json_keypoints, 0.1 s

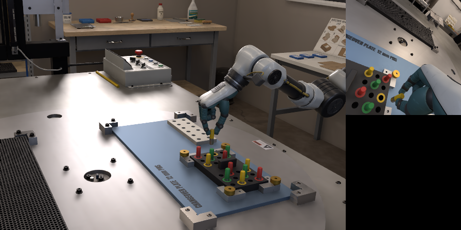R 576 -446 93, 0 0 -100, 86 -51 1, 1, tips 15 35 124, 16 57 125, 6 45 63, -10 42 56, -22 42 51. Base. Camera 1425 316 533, -64 -70 -33, -75 67 4
{"arm": {"points": [575.9, -445.9, 213.3, 567.4, -441.0, 93.3, 585.4, -451.6, 93.4], "thumb": [14.8, 34.7, 124.0], "index": [16.3, 56.6, 125.2], "middle": [6.4, 44.7, 62.8], "ring": [-9.9, 42.5, 55.9], "little": [-22.0, 41.5, 50.7]}, "base": [0.0, 0.0, 0.000]}

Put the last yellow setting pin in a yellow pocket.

{"arm": {"points": [583.6, -424.9, 202.9, 575.2, -420.0, 82.8, 592.5, -430.1, 82.9], "thumb": [16.3, 44.9, 121.1], "index": [18.0, 47.3, 122.2], "middle": [6.4, 44.7, 62.6], "ring": [-10.1, 42.3, 56.2], "little": [-21.7, 41.5, 50.6]}}
